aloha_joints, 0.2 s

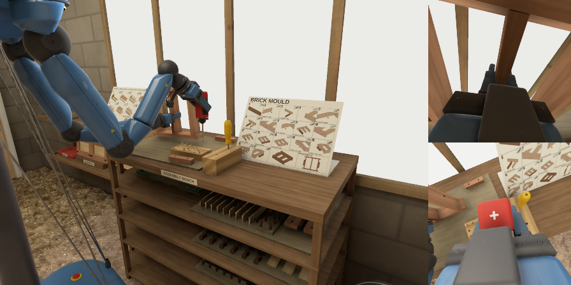R joints 1 20 124 0 -99 -1, 612 -224 252, 71 -1 -71, 0 -100 1, 46. L joints -18 14 82 -82 -33 -96, 717 134 155, 97 25 0, -25 97 -6, 22. Torso joints 642. Base. Camera -122 -1107 455, 63 71 -30, 74 -67 -3
[-0.319, 0.243, 1.425, -1.428, -0.583, -1.679, 0.24, 0.018, 0.342, 2.172, 0.003, -1.728, -0.015, 0.49, 0.642, 0.000, 0.000, 0.000]

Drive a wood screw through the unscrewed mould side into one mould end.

[-0.326, 0.239, 1.362, -1.531, -0.584, -1.619, 0.00, -0.057, 0.327, 2.155, -0.050, -1.696, 0.040, 0.39, 0.642, 0.000, 0.000, 0.000]
